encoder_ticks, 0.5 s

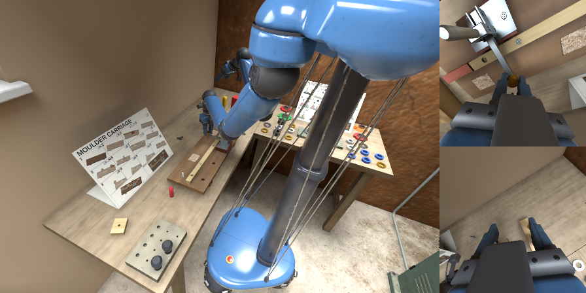R joints 35 7 134 7 -101 -7, 466 -451 344, 59 -26 -76, -41 -91 0, 66. L joints -50 30 64 0 -94 -167, 425 -189 114, 0 0 -100, 60 80 0, 24. Torso joints 785. Base. Camera 18 721 814, 26 -73 -63, -92 -39 8
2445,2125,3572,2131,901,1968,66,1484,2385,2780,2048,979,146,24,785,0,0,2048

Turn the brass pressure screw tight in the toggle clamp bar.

2445,2125,3572,2131,901,1968,66,1485,2385,2780,2047,980,146,39,785,0,0,2048
